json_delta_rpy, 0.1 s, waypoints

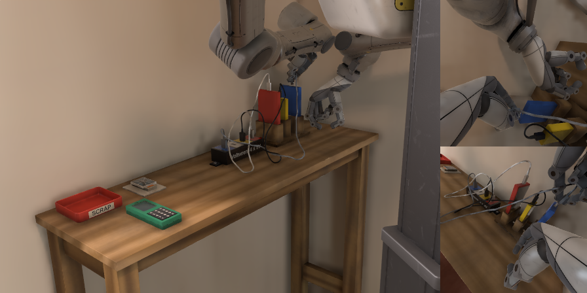R 708 -140 39, -24 1 -97, 63 76 -14, 12, tips 16 31 122, 18 71 124, 7 47 80, -11 43 71. L 805 -70 168, 52 29 -81, -53 85 -4, 0, tips 18 -47 131, 17 -63 135, 7 -48 68, -11 -46 60. Base. Camera -574 415 449, 93 -18 -31, -21 -98 -4

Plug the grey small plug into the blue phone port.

{"right": {"position": {"x": -0.8, "y": 0.8, "z": 0.3}, "rotation": {"roll": 0.2, "pitch": 0.0, "yaw": -0.4}, "grip": 0.11, "thumb": {"thumb_x": 0.3, "thumb_y": 1.4, "thumb_z": 0.0}, "index": {"index_x": 0.0, "index_y": -1.1, "index_z": -0.1}, "middle": {"middle_x": 0.0, "middle_y": 0.1, "middle_z": 0.2}, "ring": {"ring_x": 0.0, "ring_y": -0.1, "ring_z": -0.9}}, "left": {"position": {"x": 0.0, "y": 0.2, "z": -0.1}, "rotation": {"roll": 0.0, "pitch": -0.2, "yaw": -1.1}, "thumb": {"thumb_x": 4.1, "thumb_y": -31.3, "thumb_z": -18.2}, "index": {"index_x": 9.0, "index_y": 40.7, "index_z": -23.0}, "middle": {"middle_x": -0.1, "middle_y": 0.0, "middle_z": 0.0}, "ring": {"ring_x": 0.0, "ring_y": 0.3, "ring_z": 0.0}}, "base": {"forward": 0.1, "left": 0.1, "turn_left": 0.0}}
